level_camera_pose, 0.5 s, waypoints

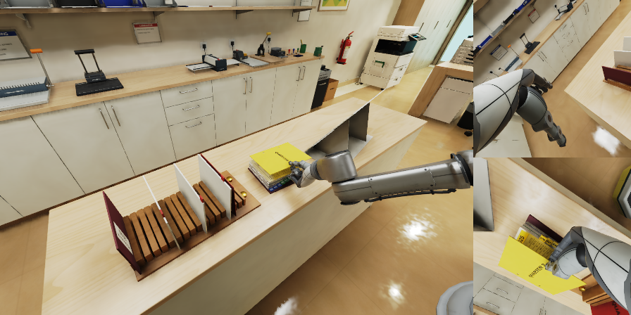R 214 500 589, -46 17 87, 8 99 -15, 0, tips 18 45 133, 18 56 135, 7 49 68, -11 47 61. L -574 208 158, 0 100 0, 25 0 -97, 104, tips 9 10 133, 25 -112 135, 6 -113 135, -11 -113 131. Base. Head -14 38. Camera 586, 0 62 79, 100 0 0
R554625397454517587508599485000t500500500i500500500m500500500r500500500 L356552290500600500525500403104t500500500i500500500m500500500r500500500 B500500500 E500500

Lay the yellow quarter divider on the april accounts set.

R553628397454519587509598483000t504538478i509459472
